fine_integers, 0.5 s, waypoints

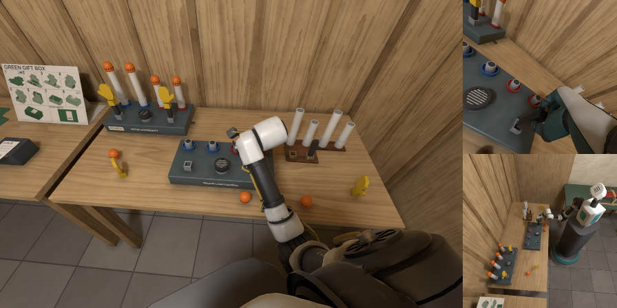R 459 -332 192, 2 -3 -100, 86 -52 3, 6, tips 17 33 124, 18 61 125, 6 45 63, -10 43 56, -22 42 51. Base. Head -25 48. Camera 65 -37 721, 60 -28 -75, -42 -91 0
45897,-33161,19186,27015,15249,20,555,1684,3253,12407,1779,6115,12548,617,4500,6302,-1006,4311,5563,-2185,4171,5101,0,0,0,-4354,8394

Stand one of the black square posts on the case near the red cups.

45863,-33119,17099,26741,15102,-253,0,2092,5967,11296,2004,3499,11403,617,4452,6328,-1038,4257,5576,-2126,4106,5112,-2,-7,0,-4354,8390
